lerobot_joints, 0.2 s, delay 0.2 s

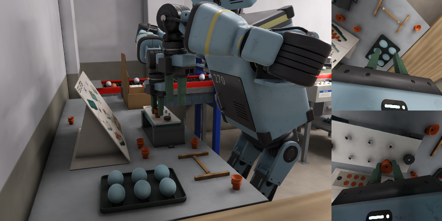R joints 127 14 -108 108 -80 72 67, 395 -8 117, 1 1 -100, -40 92 0, 28. L joints 116 61 -75 114 101 -107 -103, 422 306 240, 0 0 -100, -38 93 0, 38. Torso joints 454. Base. Camera 642 988 404, -26 -93 -27, -96 28 -2
{"right_j1.pos": 126.6, "right_j2.pos": 13.7, "right_j3.pos": -107.7, "right_j4.pos": 108.1, "right_j5.pos": -79.6, "right_j6.pos": 72.1, "right_j7.pos": 67.0, "right_grip.pos": 26, "left_j1.pos": 115.6, "left_j2.pos": 61.3, "left_j3.pos": -74.9, "left_j4.pos": 114.3, "left_j5.pos": 100.7, "left_j6.pos": -106.7, "left_j7.pos": -102.8, "left_grip.pos": 35, "t1.pos": 453.6, "forward.pos": 0.0, "left.pos": 0.0, "turn_left.pos": 0.0}

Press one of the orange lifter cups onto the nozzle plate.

{"right_j1.pos": 126.4, "right_j2.pos": 13.5, "right_j3.pos": -107.9, "right_j4.pos": 108.0, "right_j5.pos": -79.8, "right_j6.pos": 72.1, "right_j7.pos": 67.1, "right_grip.pos": 0, "left_j1.pos": 115.9, "left_j2.pos": 61.2, "left_j3.pos": -74.7, "left_j4.pos": 114.1, "left_j5.pos": 100.8, "left_j6.pos": -106.9, "left_j7.pos": -102.9, "left_grip.pos": 35, "t1.pos": 452.3, "forward.pos": -0.1, "left.pos": 0.0, "turn_left.pos": 0.0}
